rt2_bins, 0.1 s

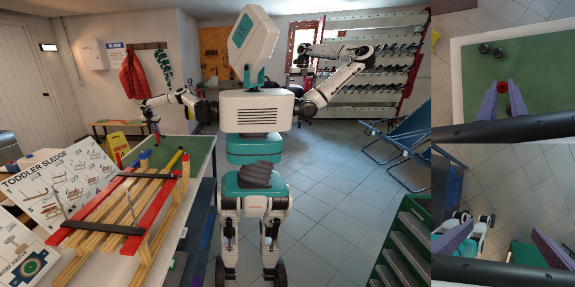R 320 -300 366, 0 0 -100, 0 -100 0, 128. L 499 668 95, 42 -5 -91, -11 -99 0, 20. Base. Camera -891 127 602, 91 6 -40, 5 -100 -4

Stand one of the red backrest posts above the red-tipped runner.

0 128 128 128 128 128 128 0 128 128 137 128 128 128 255 128 128 128
